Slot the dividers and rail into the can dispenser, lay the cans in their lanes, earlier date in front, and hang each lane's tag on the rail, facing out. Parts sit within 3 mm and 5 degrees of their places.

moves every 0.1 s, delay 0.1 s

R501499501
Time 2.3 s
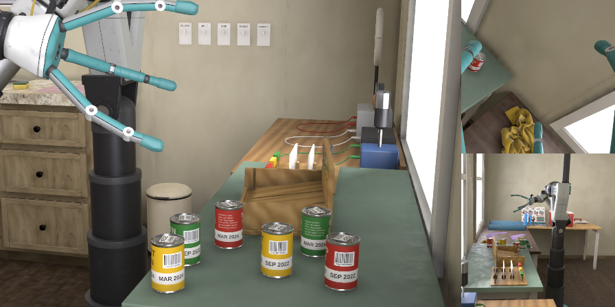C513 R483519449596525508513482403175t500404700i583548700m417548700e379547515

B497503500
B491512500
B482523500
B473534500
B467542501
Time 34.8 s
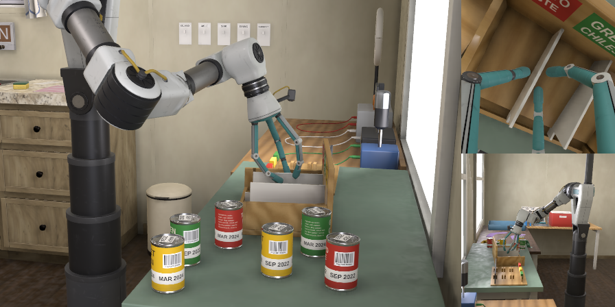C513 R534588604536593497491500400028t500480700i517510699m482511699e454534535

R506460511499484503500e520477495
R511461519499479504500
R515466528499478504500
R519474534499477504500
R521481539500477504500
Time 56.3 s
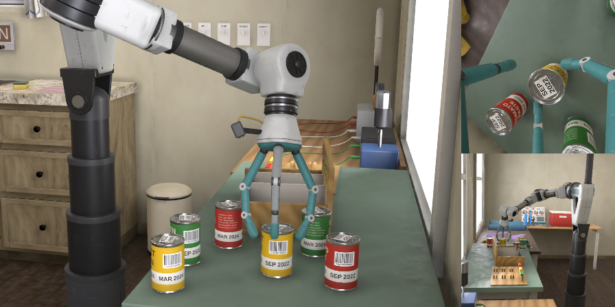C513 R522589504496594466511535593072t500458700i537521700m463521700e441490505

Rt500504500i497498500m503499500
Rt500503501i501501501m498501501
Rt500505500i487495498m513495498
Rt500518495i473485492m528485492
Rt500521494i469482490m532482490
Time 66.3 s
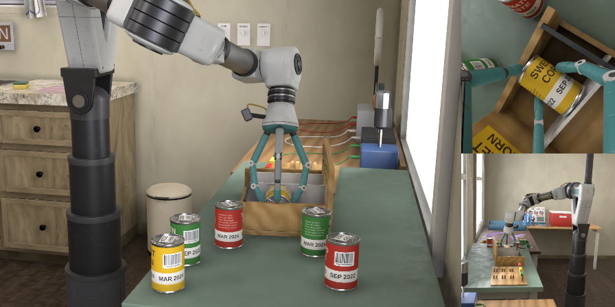C513 R526592565496593463510537592056t500470698i531519699m469519699e470500526

Rt500497500i501501499m499501499
Rt500497500i501501500m498501500
R496498501t500491501i505503500m495502500
R491498502t500491501i505502500
R488492502i503501500m498500500
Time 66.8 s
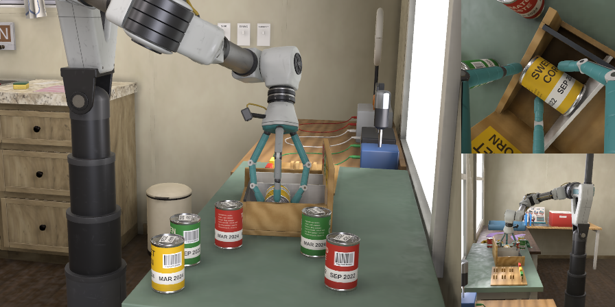C513 R526592564496593463510537592065t500465699i534521700m466521699e469500525

R491483502
R495472500500499500500t500496500i502501500m498501500e496486492
R496465496500497501500e494480489
R490465486501492501500i501500500
R481472472503486502500
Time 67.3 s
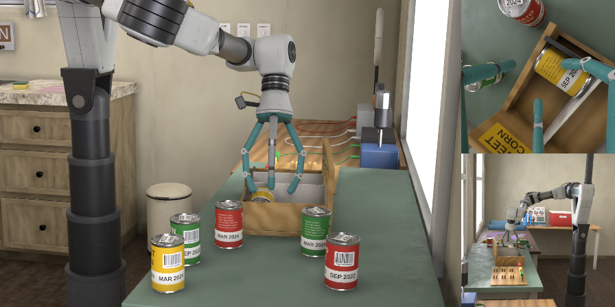C513 R523584564497593463508537593077t500456699i539523699m462522699e467496522

R473480460504481502500
R470486453504479502500
R469490452503478501500
R468492452503478501500
R468494452502478501500
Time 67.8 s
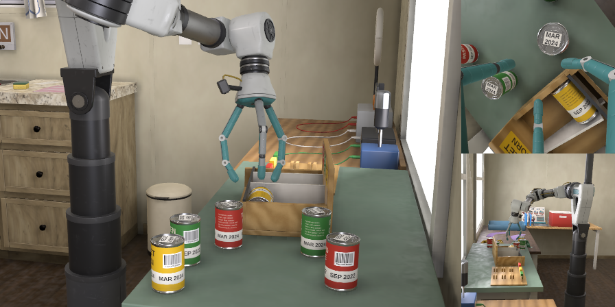C513 R513575547504595468482532593078t500455699i539523700m461523699e446488507

R468495452502478501500
R469495452501477500500
R469496452501477500500
R468496451501477499500
R468497451501478499500
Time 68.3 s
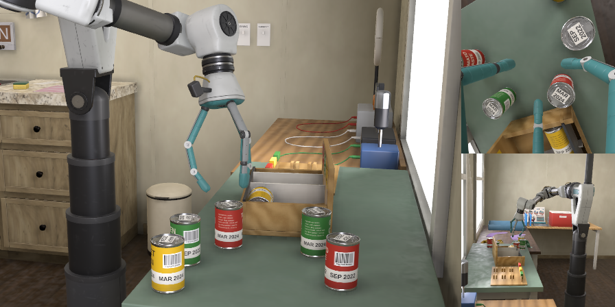C513 R501574525513596474451529582078t500455699i539522700m461523699e415482499

R468498451500478499500
R469499452499478499500e439486509
R469501452499477498500e444488511
R469504452499477498500e449490513
R472507458499480498500
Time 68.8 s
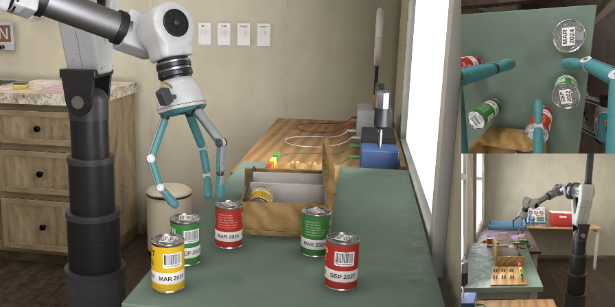C513 R488574503522596481427529561078t500455699i539522700m461523699e386475500

R478512468498484498500
R486511481498489499500
R494506491499494499500
hold
R499499501
